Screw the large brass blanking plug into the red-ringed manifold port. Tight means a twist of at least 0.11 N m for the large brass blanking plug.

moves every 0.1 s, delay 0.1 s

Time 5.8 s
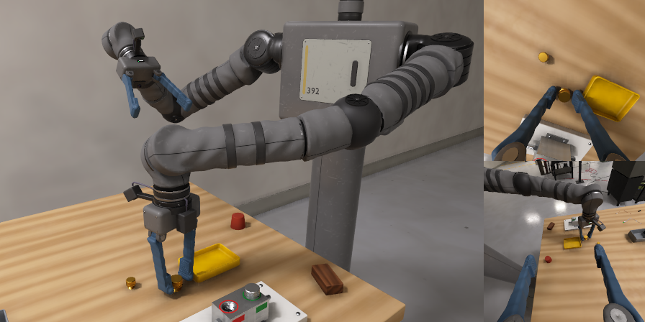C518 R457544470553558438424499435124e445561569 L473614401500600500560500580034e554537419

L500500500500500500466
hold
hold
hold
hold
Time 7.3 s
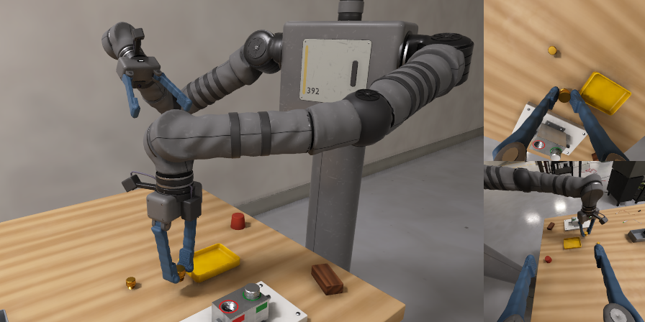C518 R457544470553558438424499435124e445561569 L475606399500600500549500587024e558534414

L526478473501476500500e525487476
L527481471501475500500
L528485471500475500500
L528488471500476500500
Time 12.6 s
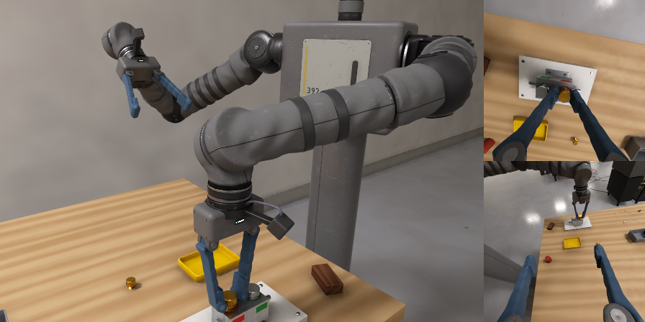C518 R457544470553558438424499435124e445561569 L499601373500600500417500445024e577517396

L501498500500572500500
L501497500500568500500e501497500
L500497500500548500500
L500497500500526500500
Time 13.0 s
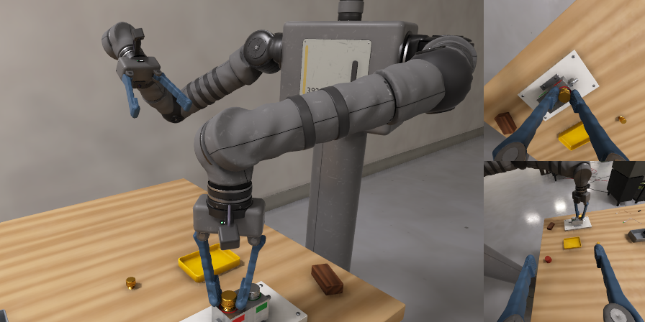C518 R457544470553558438424499435124e445561569 L499601373500600500403500522024e577516397

hold
hold
hold
hold
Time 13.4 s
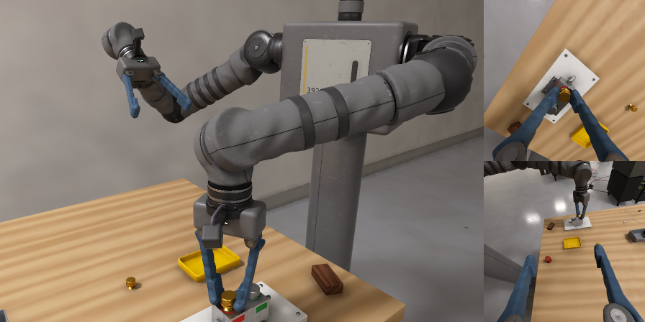C518 R457544470553558438424499435124e445561569 L499601373500600500407500536024e577516397

L500497500500500500510
L500497500500500500507
hold
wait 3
L501502500500488500500
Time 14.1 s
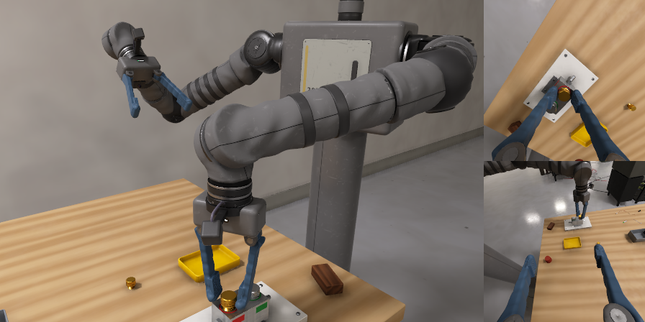C518 R457544470553558438424499435124e445561569 L499600373500600500407500536031e577515397

L501502500500466500500
L500501500500445500500
L500501500500434500500
L500500500500430500500
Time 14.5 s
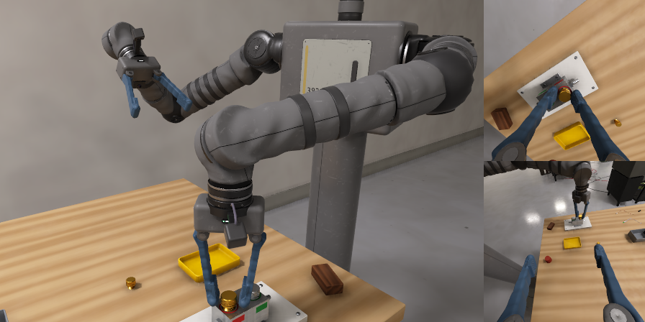C518 R457544470553558438424499435124e445561569 L499600373500600500400500496031e577516396

L500500501500429500500
L500501501500429500500
L500501500500429500500
L500500500500428500500
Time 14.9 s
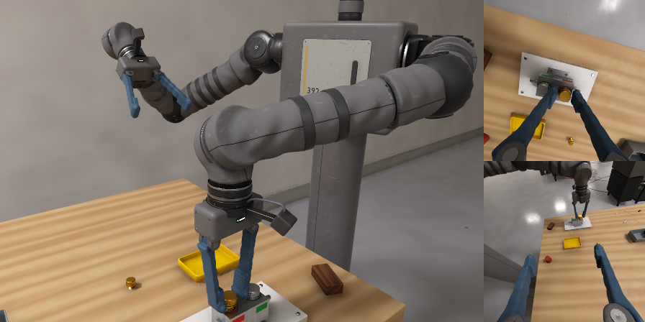C518 R457544470553558438424499435124e445561569 L499600373500600500435500424031e577517396

L500500499500428500500
L500500500500428500500e503510499
L500501500499429500500
L500501500500429500500
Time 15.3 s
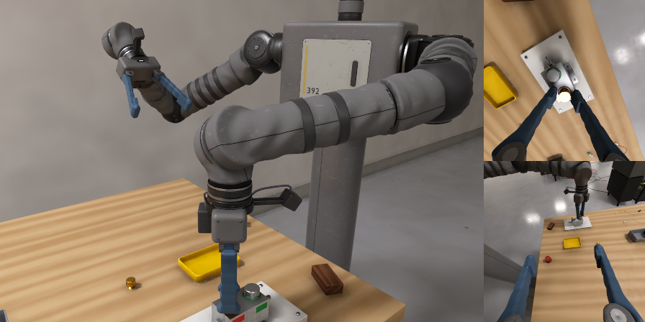C518 R457544470553558438424499435124e445561569 L499600373500600500513500401031e578520396

L500500500500429500500
L500500500500429500500
L500500500500428500500
L500500499499428500500
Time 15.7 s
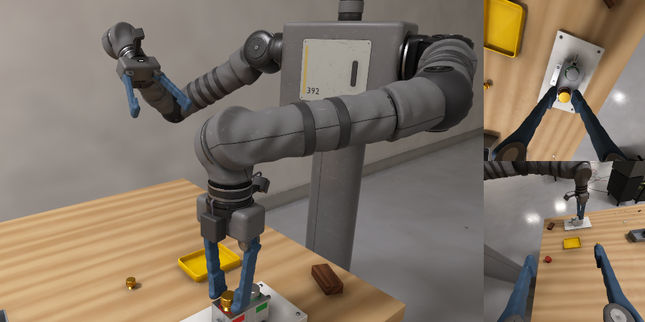C518 R457544470553558438424499435124e445561569 L499600373500600500582500443031e578523396

L500501500500428500500
L500501500500429500500
L500501500500429500500
L500500500500429500500e501512502
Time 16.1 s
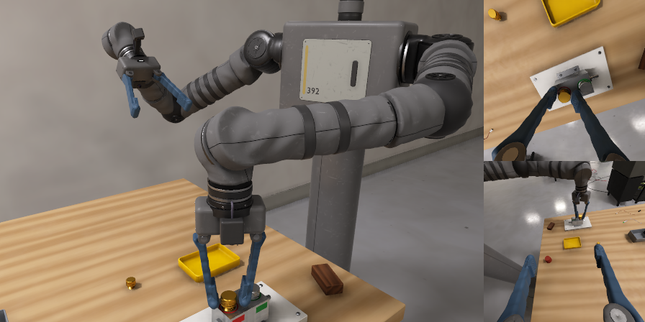C518 R457544470553558438424499435124e445561569 L499600373500600500597500522031e579525396

L500500500500429500500e500513502
L500500500500429500500
L500500500500428500500
L500501500500428500500
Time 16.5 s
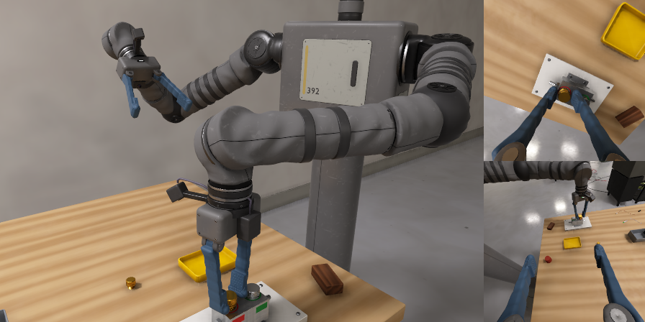C518 R457544470553558438424499435124e445561569 L499600373500600500549500587031e579529397

L500501500500429500500
L500501500500441500500
L500500500500463500500
hold
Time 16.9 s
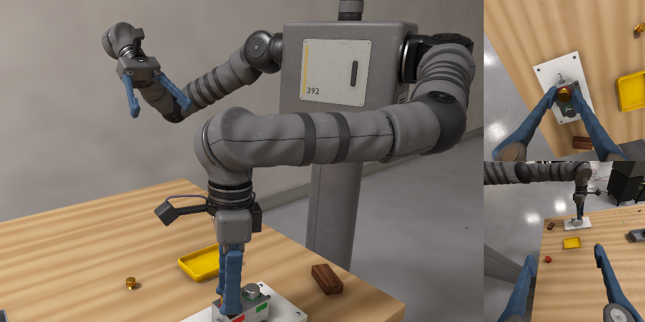C518 R457544470553558438424499435124e445561569 L499600373500600500476500597031e579533398

hold
L500500500500499500469
hold
hold
hold
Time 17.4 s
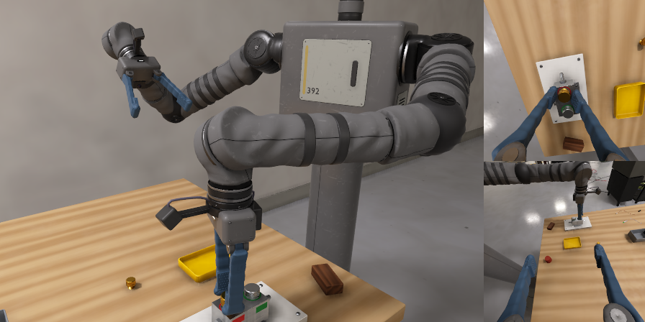C518 R457544470553558438424499435124e445561569 L499600373500600500467500595031e579533398

hold
hold
L500500500500513500500
L500500500500535500500
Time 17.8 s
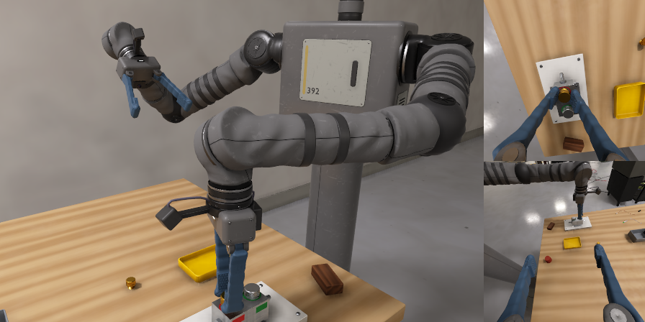C518 R457544470553558438424499435124e445561569 L499600373500600500467500595024e579533398

L500500500500555500500
L500500500500566500500
L500500500500569500500
L500500500500571500500
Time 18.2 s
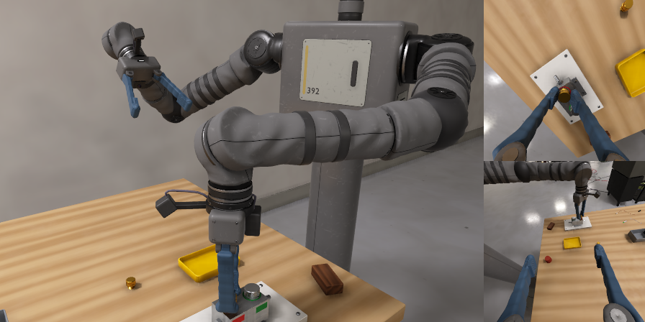C518 R457544470553558438424499435124e445561569 L499600373500600500518500598024e579531397

L500500500500571500500
L500500500499571500500
L500500500499571500500e500493499
L500500500500572500500
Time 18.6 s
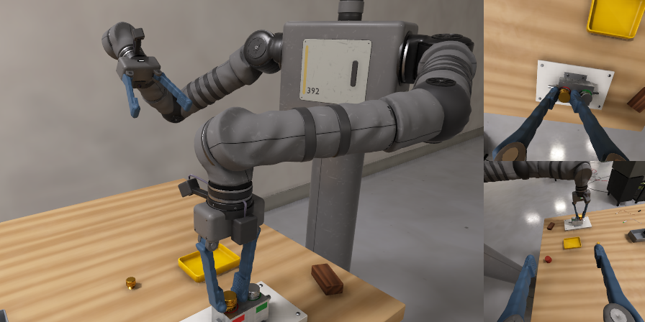C518 R457544470553558438424499435124e445561569 L499601373500600500590500544024e579526397

L500500500500572500500
L500500500499572500500
L500500500499571500500
L500500500500571500500
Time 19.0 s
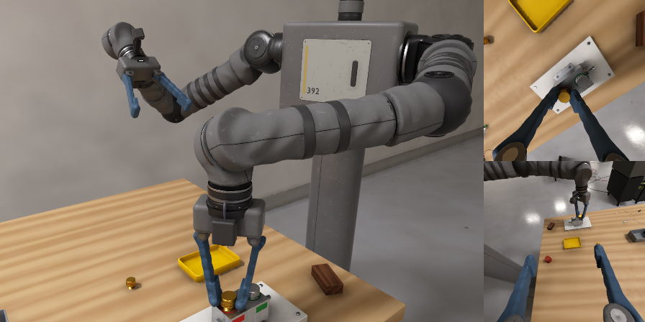C518 R457544470553558438424499435124e445561569 L499601373500600500596500473024e579524396

L500500500500571500500
L500500500500572500500
L500500500500572500500
L500500500500572500500
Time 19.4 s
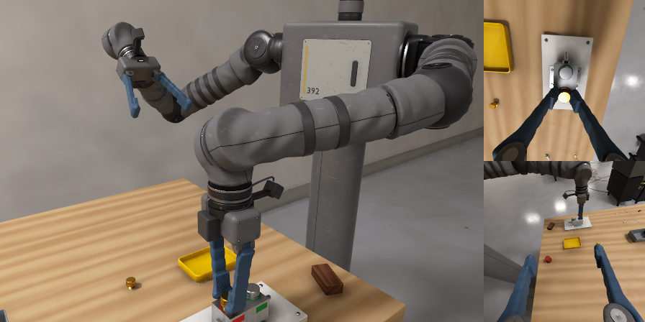C518 R457544470553558438424499435124e445561569 L499601373500600500545500411024e578521396

L500500500500571500500
L500500500500571500500
L500500500500571500500
L500500500500571500500
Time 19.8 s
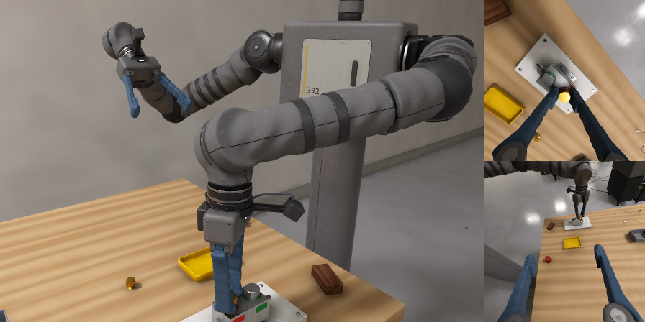C518 R457544470553558438424499435124e445561569 L499601373500600500464500407024e577519396

L500500500500572500500e500497500
L500500500500572500500
L500500500500572500500
L500500500500571500500
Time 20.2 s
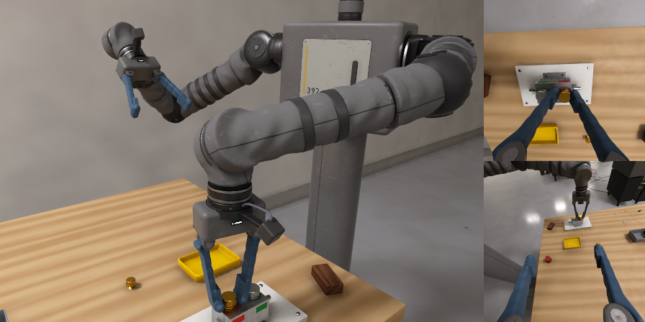C518 R457544470553558438424499435124e445561569 L499601373500600500407500464024e577517396

L500500500500559500500
L500500500500537500500
hold
hold
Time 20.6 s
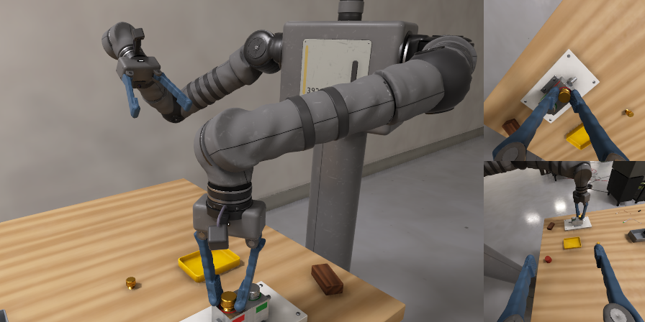C518 R457544470553558438424499435124e445561569 L499601373500600500405500532024e577516397

hold
hold
L500500500500500500510
L500500500500500500507
hold
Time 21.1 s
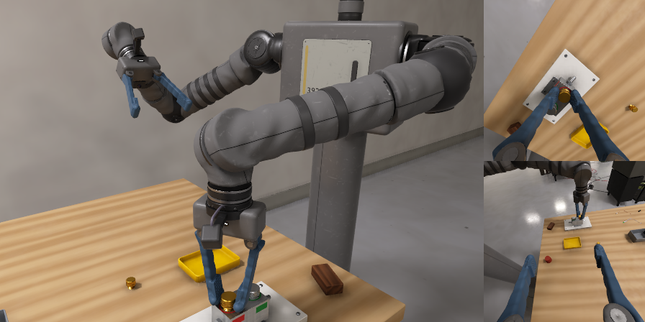C518 R457544470553558438424499435124e445561569 L499601373500600500407500536024e577515397

hold
hold
hold
L500500500500496500500
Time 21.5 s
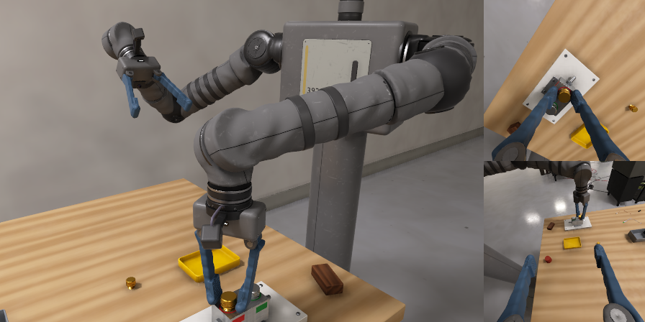C518 R457544470553558438424499435124e445561569 L499601373500600500407500536031e577516397

L500500500500477500500
L500500500500455500500
L500500500500438500500
L500500500500431500500
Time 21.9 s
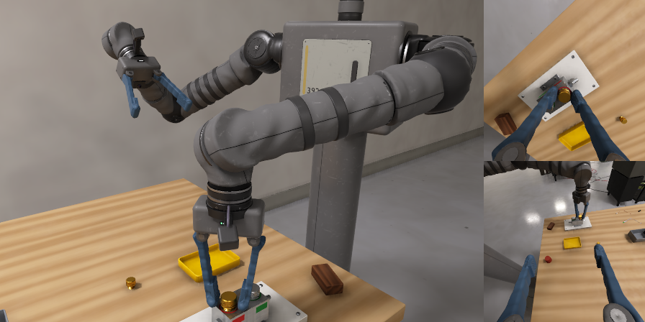C518 R457544470553558438424499435124e445561569 L499601373500600500400500506031e577516397

L500500500500429500500
L500500500500429500500
L500500500500429500500e504509499
L500500500500429500500
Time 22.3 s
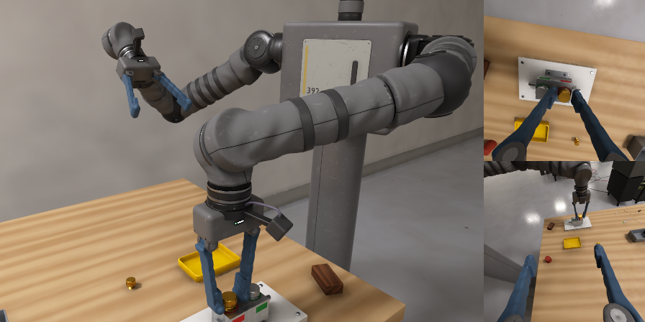C518 R457544470553558438424499435124e445561569 L499601373500600500428500431031e577517397

L500501500499429500500
L500500500499429500500
L500500500499429500500
L500500500500428500500
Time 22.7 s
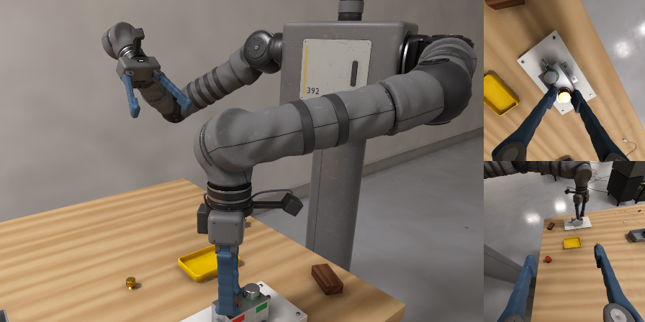C518 R457544470553558438424499435124e445561569 L499601373500600500502500400031e578520396

L500500500500428500500
L500500500500428500500
L500500500500429500500
L500500500500429500500
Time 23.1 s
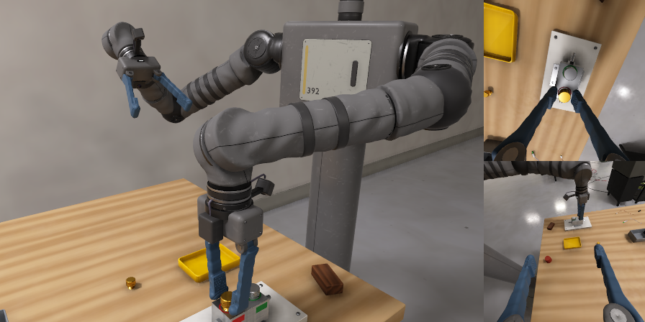C518 R457544470553558438424499435124e445561569 L499601373500600500576500435031e578522397

L500500500500429500500e503511500
L500500500499429500500e503512500
L501501500500428500500
L500500500500428500500
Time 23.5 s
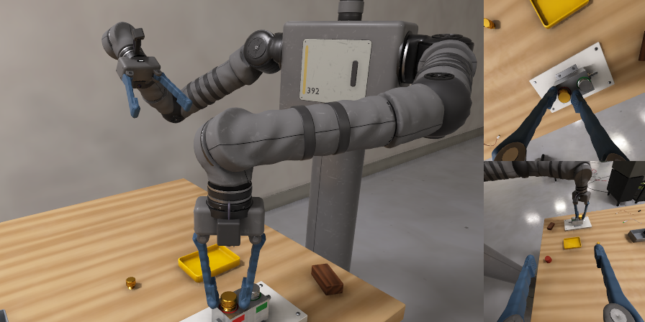C518 R457544470553558438424499435124e445561569 L499601373500600500599500512031e579525397

L500501500500428500500
L500500500500429500500
L500500500500429500500
L500500500500429500500
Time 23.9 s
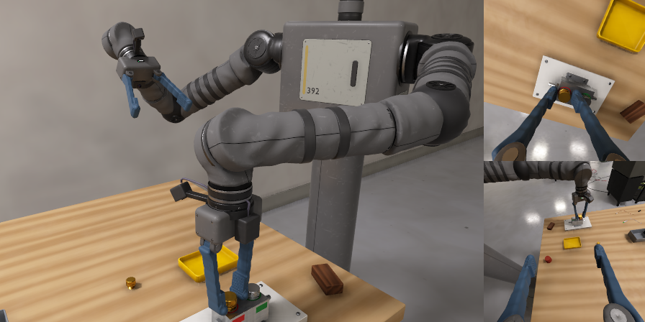C518 R457544470553558438424499435124e445561569 L499601373500600500549500587031e579529397

L500500500500429500500
L500500500500432500500
L500501500500452500500
L500500500500474500500
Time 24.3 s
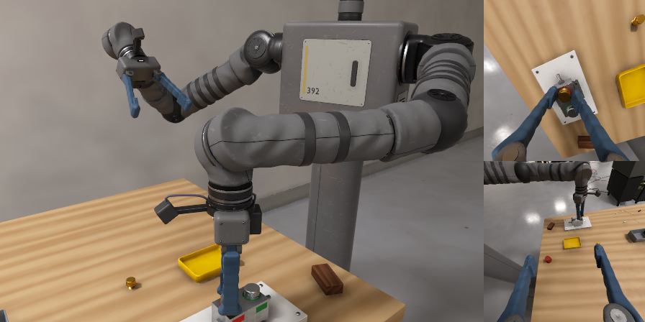C518 R457544470553558438424499435124e445561569 L499601373500600500482500598031e579532398

L500500500
L500500500500497500469
hold
hold
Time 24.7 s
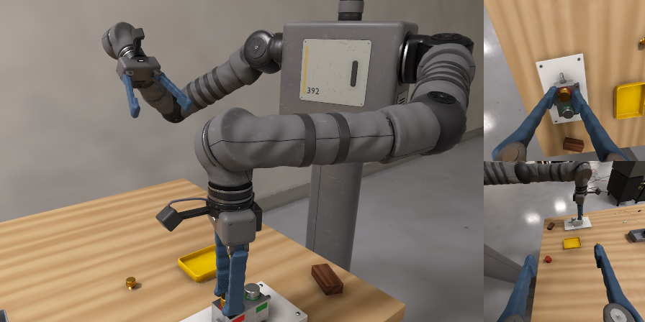C518 R457544470553558438424499435124e445561569 L499601373500600500467500594031e579533398

hold
hold
hold
L500500500500504500500
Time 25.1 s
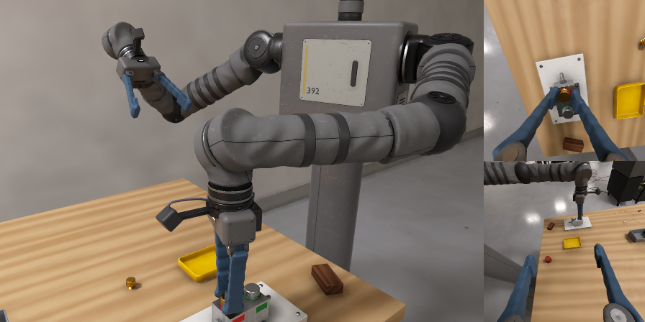C518 R457544470553558438424499435124e445561569 L499601373500600500467500594024e579533398

L500500500500524500500
L500500500500546500500
L500500500500562500500
L500500500500568500500
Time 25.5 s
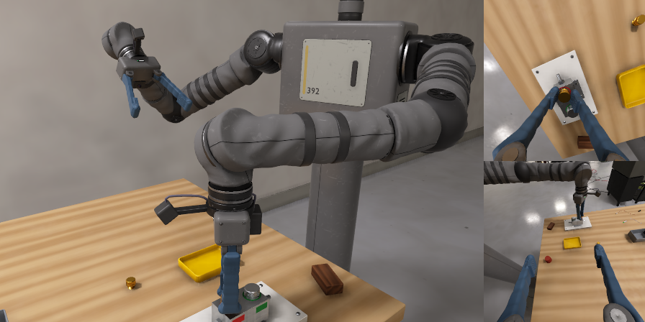C518 R457544470553558438424499435124e445561569 L499601373500600500508500600024e579531397

L500500500500570500500e499492499
L500500500500571500500e499493499
L500500500500571500500
L500500500500571500500
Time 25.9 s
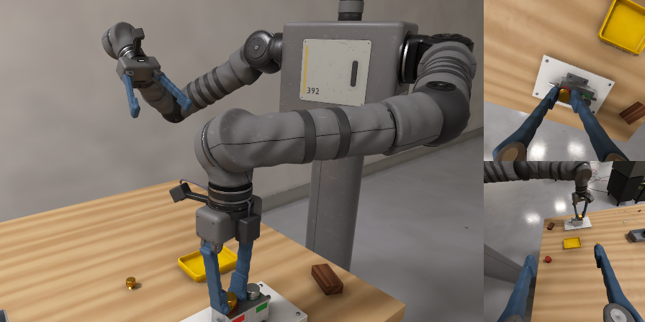C518 R457544470553558438424499435124e445561569 L499601373500600500579500562024e579528397

L500500500499572500500
L500500500499572500500
L500500500500572500500
L500500500500571500500
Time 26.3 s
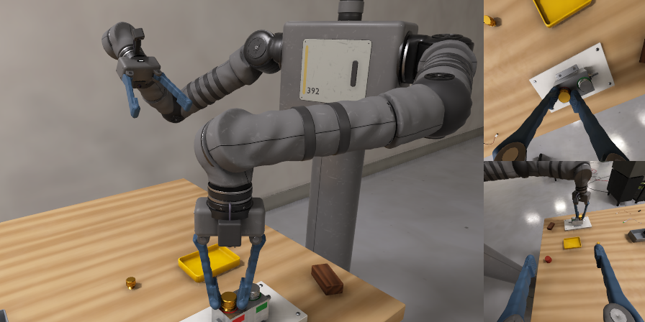C518 R457544470553558438424499435124e445561569 L499601373500600500600500494024e579525397

L500500500500571500500
L500500500500571500500
L500500500500572500500
L500500500500572500500
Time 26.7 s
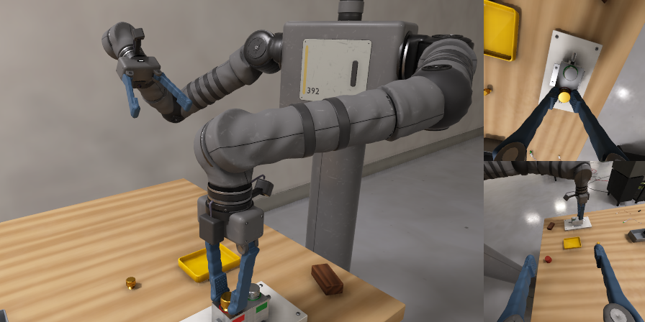C518 R457544470553558438424499435124e445561569 L499601373500600500563500422024e578522396

L500500500500572500500
L500500500500571500500
L500500500500571500500
L500500500500571500500
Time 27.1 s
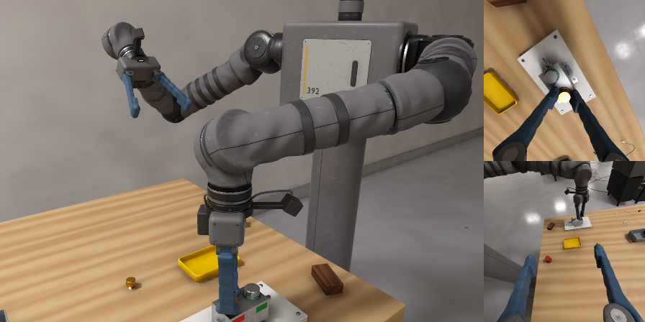C518 R457544470553558438424499435124e445561569 L499601373500600500484500401024e577519396

L500500500500571500500e500497500
L500500500500572500500
L500500500500572500500
L500500500500572500500
